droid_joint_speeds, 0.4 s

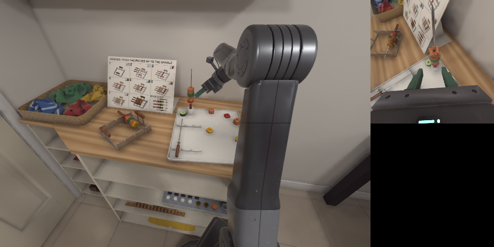R joints -39 34 63 39 62 112, 500 457 288, -6 67 -74, 100 9 0, 48. Torso joints 380. Base. Head 40 39. Camera -102 56 673, 60 49 -63, 64 -77 0

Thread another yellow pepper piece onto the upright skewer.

[0.07, -0.30, 0.83, 0.13, -0.67, -0.06, 0.57, 0.000, 0.000, 0.000, 0.000, 0.00, 0.00]
